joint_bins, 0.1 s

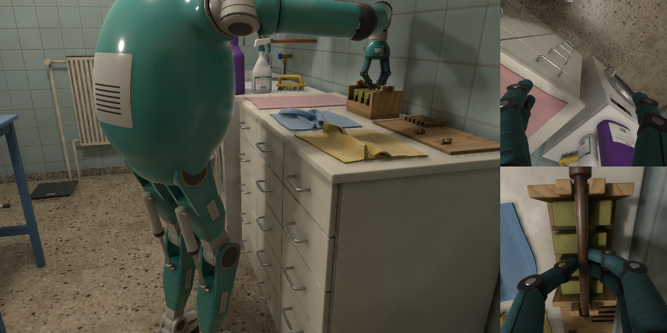R joints 74 56 -49 61 77 -98 53, 573 -374 965, 0 -2 -100, 81 -58 1, 7, tips 0 -13 145, 12 12 146, -12 11 147. L joints 72 80 -49 122 92 -93 -31, 400 272 1030, 14 0 -99, 0 100 0, 126, tips 0 75 145, 12 -74 147, -12 -74 147. Torso joints 486. Base. Camera -716 -889 1133, 72 61 -34, 64 -77 -1

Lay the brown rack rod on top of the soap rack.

128 128 128 128 128 128 128 13 128 125 129 128 130 129 128 131 129 128 128 128 128 128 128 128 255 128 128 128 128 128 128 128 128 128 128 128 128 128
